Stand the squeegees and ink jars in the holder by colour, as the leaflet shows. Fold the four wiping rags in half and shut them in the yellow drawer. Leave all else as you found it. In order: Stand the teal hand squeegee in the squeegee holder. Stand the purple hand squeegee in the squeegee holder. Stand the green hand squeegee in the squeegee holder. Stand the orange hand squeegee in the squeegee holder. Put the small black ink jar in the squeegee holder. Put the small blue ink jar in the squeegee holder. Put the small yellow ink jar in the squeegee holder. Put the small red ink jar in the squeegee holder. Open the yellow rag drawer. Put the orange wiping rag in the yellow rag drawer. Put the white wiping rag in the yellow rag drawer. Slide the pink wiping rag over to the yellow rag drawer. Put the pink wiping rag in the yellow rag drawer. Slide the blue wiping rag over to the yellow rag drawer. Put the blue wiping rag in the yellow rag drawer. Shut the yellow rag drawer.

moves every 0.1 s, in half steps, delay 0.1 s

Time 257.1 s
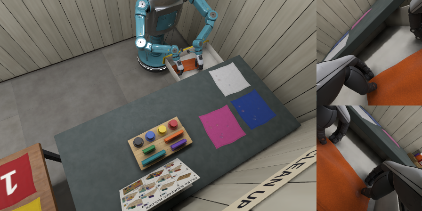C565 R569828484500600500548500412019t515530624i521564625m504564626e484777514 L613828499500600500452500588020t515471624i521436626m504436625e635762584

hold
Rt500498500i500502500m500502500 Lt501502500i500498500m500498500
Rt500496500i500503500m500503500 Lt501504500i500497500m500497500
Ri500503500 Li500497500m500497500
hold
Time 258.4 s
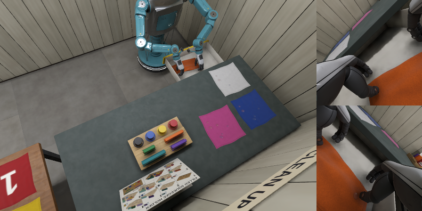C565 R570826484500600500548500412042t515519624i521575625m504576626e484776513 L614826499500600500452500588042t515482624i521424626m504424625e635762584

R504466499t500498500i500501500m500501499 L504464501t500502500i500499500m500499500
R506452501t500496500i500503500m500504500 L505450503t500503500i500497500m500497500
R509438503t500498500m500502500 L505438507500502500500e517462505
R509428503t500497500i500503500m500503500e512464486 L506428509t500503500i500497500m500497500e520456509
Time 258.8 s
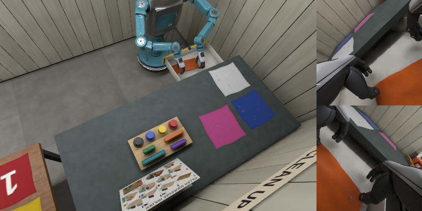C565 R571817484500600500548500412048t515515624i521578625m504579625e485773512 L614817499500600500452501588048t515485624i521422626m504421625e637758585

R509424503500502502500e514460488 L508424511e518458511
R509422505t500498500i500502500m500502500e516460489 L506422511t500502500i500498500e514460510
R509424505 L508426511502502502500m500499500e512462510
R509432503 L506434509e510466509
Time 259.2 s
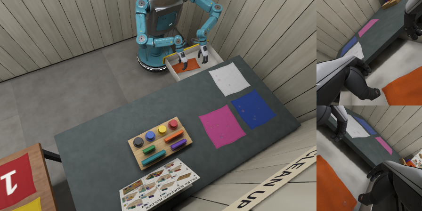C565 R572801484500600500547500412053t515513624i521581625m504581625e488765509 L616801501500600499453501588053t515487624i521419626m504419625e641749587

R509442503 L505442507
R506460501 L503460506
R502476502 L503476504
R500490500 L500490502
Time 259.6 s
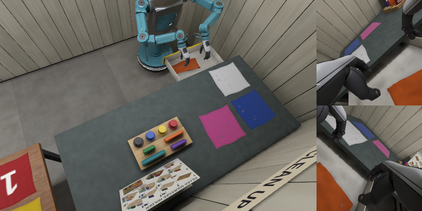C565 R574790485499600500547500412054t515513624i521581625m504581625e491759508 L617790503499600500453500588053t515487624i521419626m504419625e643743588

hold
hold
R500500500
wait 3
L500502498
hold
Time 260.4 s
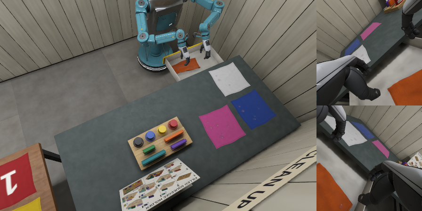C565 R574789485499600500547500412054t515513624i521581625m504581625e491759508 L617789503500600500453500588053t515487624i521419626m504419625e643742588

hold
hold
B503501500
B512505500
B524510500
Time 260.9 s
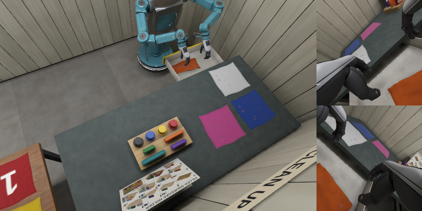C565 R574789484500600500547500412054t515513624i521581625m504581625e491759508 L617789502500600500453500588053t515487624i521419626m504419625e643742588

B535514500
L504502497 B544518500
B551521500
B556523500
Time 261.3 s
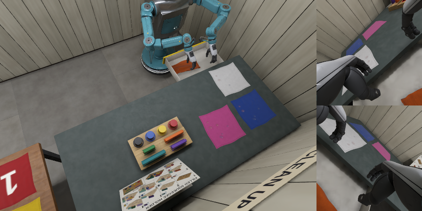C565 R588789473500600500547500412054t515513624i521581625m504581625e503759498 L631789491500600500453500588054t515487624i521419626m504419625e655742578

B557523500
B555522500
B550521500
B543518499
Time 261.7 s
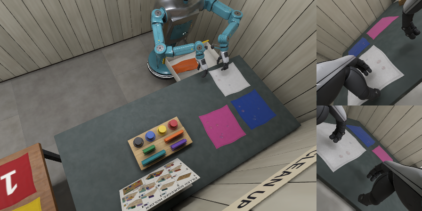C565 R609789456499600500547500412054t515513624i521581625m504581625e524759481 L652789474499600500453499588054t515487624i521419626m504419625e676742561

B533514499
B522509500
B511504500
hold
